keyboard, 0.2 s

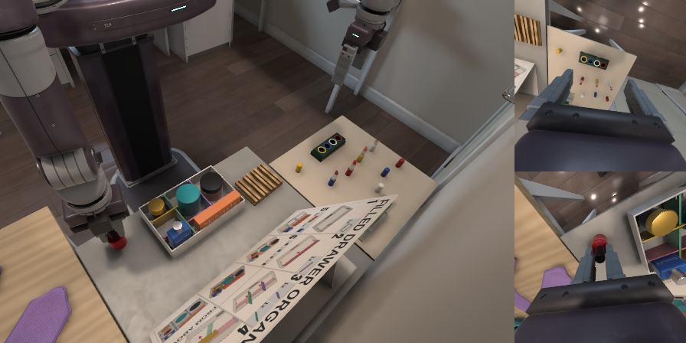R -232 583 267, 0 100 0, 90 0 44, 22. L 278 398 645, 1 100 0, 65 -1 76, 94. Base. Camera 645, 9 79 61, 99 -12 0

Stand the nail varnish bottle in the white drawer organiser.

R> x22
